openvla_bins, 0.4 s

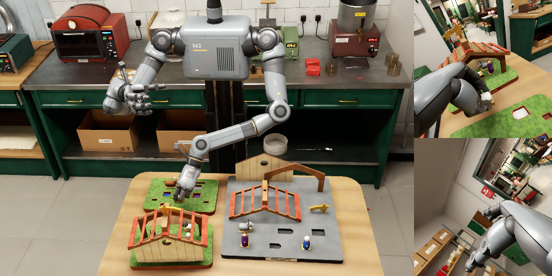R -163 -137 1273, 93 -1 -37, -32 49 -81, 96, tips 17 -13 122, 29 106 123, 6 107 125, -18 107 121. L -112 227 1599, -30 78 56, 14 -54 83, 15, tips 16 -28 123, 25 -59 125, 6 -59 124, -13 -42 57. Base. Camera 1251, -7 -79 -60

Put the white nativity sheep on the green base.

128 128 128 128 128 128 255 128 128 128 128 128 128 128 128 128 128 128 128 84 137 165 129 127 129 2 128 128 128 128 128 128 128 128 128 128 128 128 128 128 128
